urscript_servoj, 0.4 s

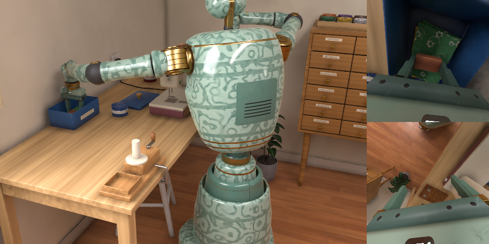R joints 120 52 -96 116 -114 112 -153, 464 -227 229, 0 0 -100, 1 100 0, 110. L joints 79 66 -74 60 113 -96 -23, 518 583 42, -1 1 -100, 70 71 0, 59. Torso joints 224. Base. Camera -1335 834 804, 83 -37 -41, -40 -92 0
servoj([2.0975, 0.9145, -1.6792, 2.0186, -1.9917, 1.9575, -2.6761]) # right
rq_move(0) # right
servoj([1.3718, 1.1606, -1.2903, 1.0517, 1.9766, -1.6679, -0.3982]) # left
rq_move(118) # left
set_torso([0.224])
set_base([0.000, 0.000, 0.0000])

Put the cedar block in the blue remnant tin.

servoj([1.3465, 1.1462, -1.2890, 1.0306, 1.9605, -1.6298, -0.4221]) # left
rq_move(141) # left
set_base([0.000, 0.000, 0.0001])
